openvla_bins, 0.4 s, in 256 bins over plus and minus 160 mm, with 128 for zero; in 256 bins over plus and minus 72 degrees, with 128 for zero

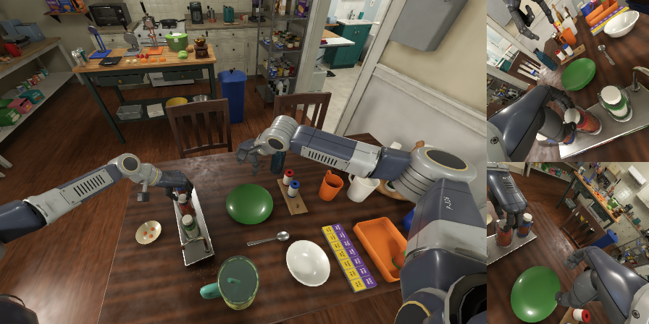R 16 16 669, 0 70 71, -58 -58 57, 57, tips 15 11 124, 24 83 126, 6 83 125, -10 40 66, -22 39 60. L -233 131 714, 0 70 72, -90 32 -31, 23, tips 13 -28 124, 27 -65 125, 7 -66 126, -10 -43 56, -22 -41 51. Base. Camera 778, 0 -70 -71

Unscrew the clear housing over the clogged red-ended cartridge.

128 128 128 128 128 128 150 128 128 128 128 128 128 128 128 128 128 128 128 128 128 128 128 128 129 128 100 99 23 129 127 127 128 128 128 128 129 128 128 128 128 128 128 128 128 128 128
